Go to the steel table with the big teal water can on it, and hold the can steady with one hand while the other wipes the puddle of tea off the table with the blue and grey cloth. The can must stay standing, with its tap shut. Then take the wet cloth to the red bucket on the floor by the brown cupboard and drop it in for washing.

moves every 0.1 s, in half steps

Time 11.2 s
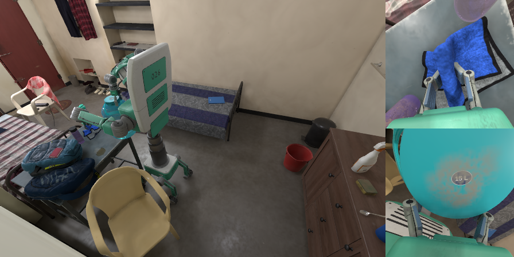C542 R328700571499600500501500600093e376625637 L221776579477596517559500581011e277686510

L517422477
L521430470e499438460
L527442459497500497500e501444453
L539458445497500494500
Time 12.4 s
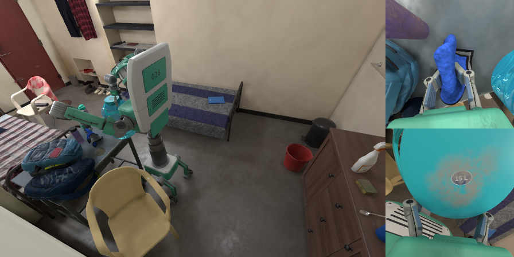C542 R328700571499600500501500600093e376625637 L252758536489599508559500580011e282651473

L562492411492500488500
L563492412492498488500
L563490412492496488500e526482430
L563488412492494488500e527488426
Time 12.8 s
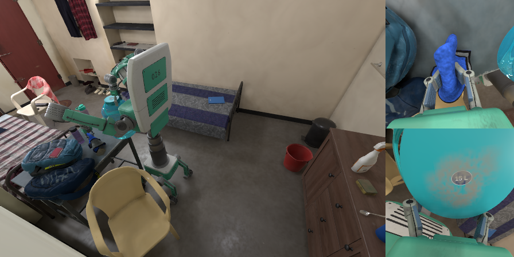C542 R328700571499600500501500600093e376625637 L266756517496600502558500582011e288645459

L565490411492494488500
L563490412492496488500
L557490418492496488500
L536494448e522500453
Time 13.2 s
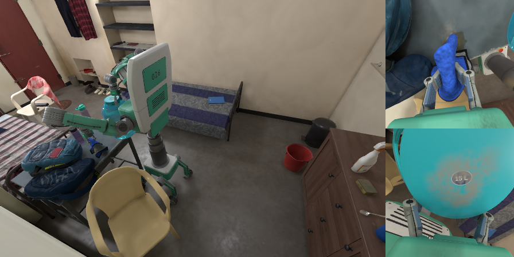C542 R328700571499600500501500600093e376625637 L278754500503600498556500583011e296642444

L512498481e505504482
L500500497
hold
hold
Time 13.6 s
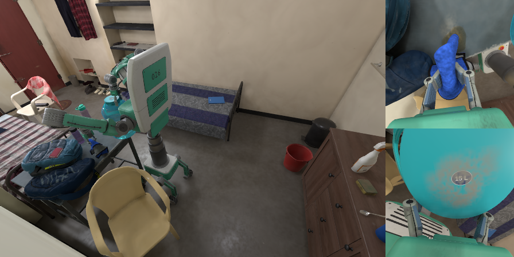C542 R328700571499600500501500600093e376625637 L279754499504600497556500583011e296642441

L499498499501498499500
hold
L499502499
L499530493496500501500
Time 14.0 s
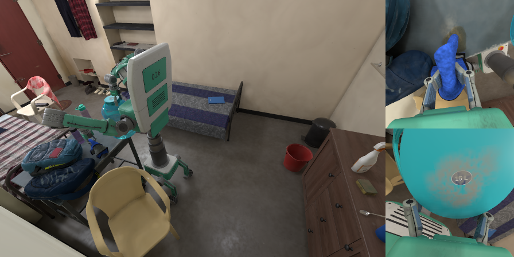C542 R328700571499600500501500600093e376625637 L279755499504600497555500583011e296643441

L501564483491500502500
L502582479490498504500e458524558
L502584479490498504500e455532557
L501574483491500505500e459534553
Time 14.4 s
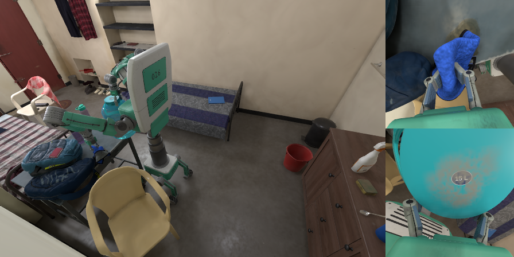C542 R328700571499600500501500600093e376625637 L279772494502599490555508583011e288647452

L501564486493500504500
L502552493
L501544501500500500500
L509526527509500498500
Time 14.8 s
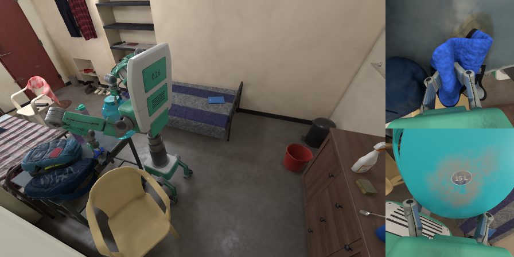C542 R328700571499600500501500600093e376625637 L280783494501599488555509583011e282654460

L522512556517498495500e487522507
L531508578523498493500e486526505
R494512500 L534506588526500490500e486528505
L534504585527500488500
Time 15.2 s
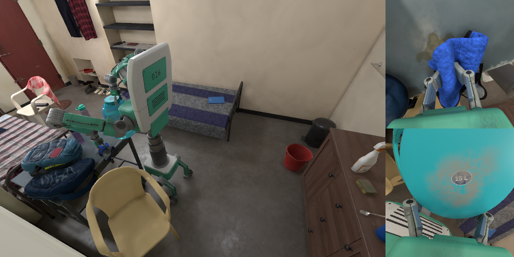C542 R328700571499600500501500600093e376625637 L286783510506600503555494583011e280657462

L528504572525500488500
L502506520509500495500
L473508462491500502500
L454508420478500509500e506492483
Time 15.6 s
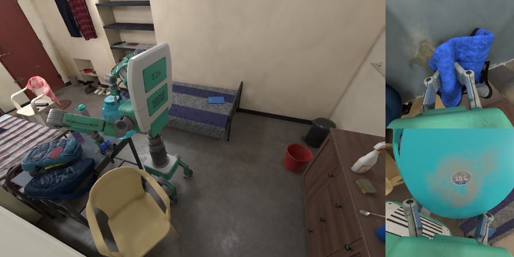C542 R328700571499600500501500600093e376625637 L284783511507600505555492583011e279658462

L445508404471500510500e506492486
L446506406471500510500e506490497
L453504419474500510500e504492507
L473504470488500505500e498498510
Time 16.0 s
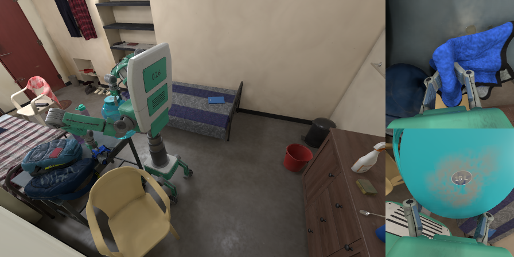C542 R328700571499600500501500600093e376625637 L274783494500599487555511583011e281656459

L497504530506500497500e492512510
L512504570517500492500e488520511
L519504586524500491500e488524511
L522504589526500490500e487528507
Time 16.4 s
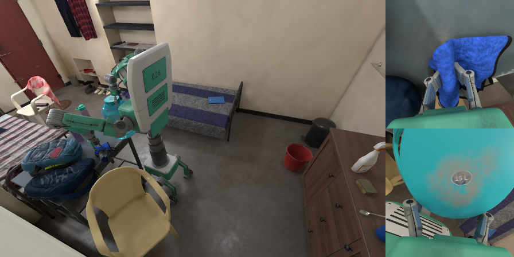C542 R328700571499600500501500600093e376625637 L277783508505600499555498584011e279658461

L522502589527500488500e486532502
L520502584526500490500e484534501
L515502573524500491500
L499504523510500496500
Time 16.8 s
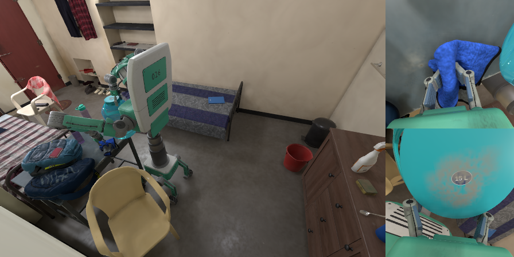C542 R328700571499600500501500600093e376625637 L280782524510599514554483582011e277663463

L477506466493500501500
L462508429481500506500
L457508415476500509500e508488490
L454506409471500510500e507488493
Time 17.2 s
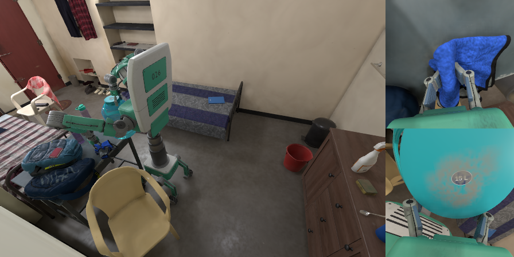C542 R328700571499600500501500600093e376625637 L273783510505600500555497583011e278661461

L455506406471500510500e506490497
L457502412474500510500e505488506
L464502428477500507500e502490509
L484502479491500502500e498500510
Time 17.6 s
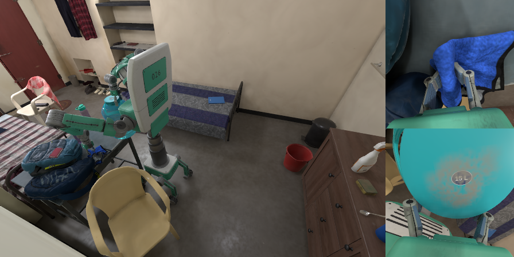C542 R328700571499600500501500600093e376625637 L265783494500599485555513583011e280658459

L508504539509500498500e494508508
L523504579520500492500e490518512
L530504595526500490500e487526509
L532504598530500489500e487530507
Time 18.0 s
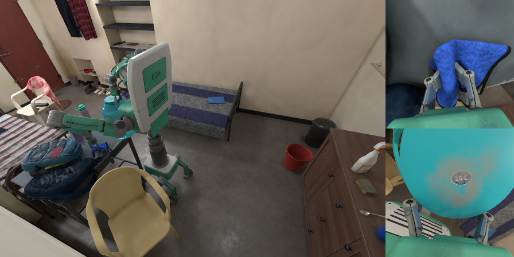C542 R328700571499600500501500600093e376625637 L270783511504600498555499584011e278661461

L534502599532500487500e487532504
L531502593527500488500e485534508
L525502578522500491500e487530512
L512502516507500496500e496512496
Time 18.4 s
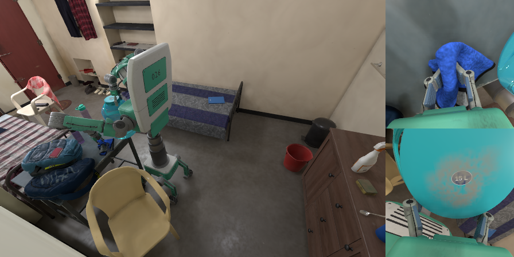C542 R328700571499600500501500600093e376625637 L275782527510599513554483582011e276665465

L499506449493500501500
L491508410483500505500
L489504402477500507500
L484472423481496503500e520468468
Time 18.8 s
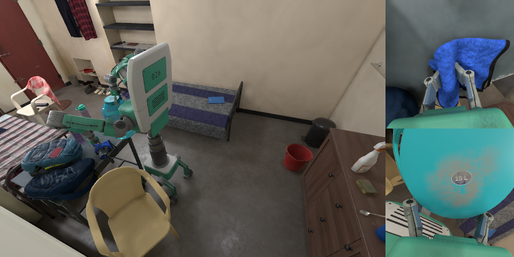C542 R328700571499600500501500600093e376625637 L274782511506600501555496584011e278661461

L478434452489492500500e529466446
L474410469494490497500e537462439
L474402478494490497500e538462449
L471398483493490495500e536464459
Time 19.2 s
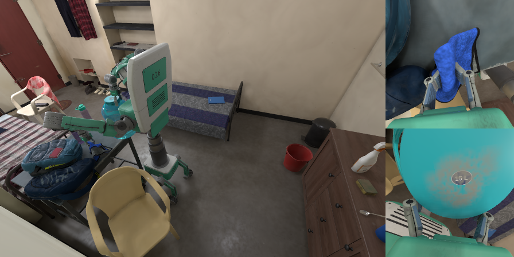C542 R328700571499600500501500600093e376625637 L268763504508600498549498587011e286653448

L468396489495490494500e532468470
L466396490495490494500e531470477
L466396490496488496500e528472483
L462400488496488496500e523474490
